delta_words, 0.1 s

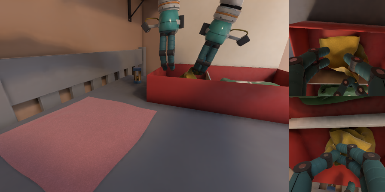R 185 78 437, -21 94 26, -40 16 -90, 0, tips 0 -3 141, 12 7 145, -12 5 145. L 83 59 423, 9 100 1, 34 -4 94, 25, tips 0 21 145, 12 -21 146, -12 -21 146. Base. Head 8 22. Camera 965, 0 37 93, 100 0 0

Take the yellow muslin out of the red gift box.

R right 0t500513492i500485493m500487494 L right 10 down 20 near 5 tipnear 1 tipleft 1 open 1t500500500i500500500m500500500 B500500500
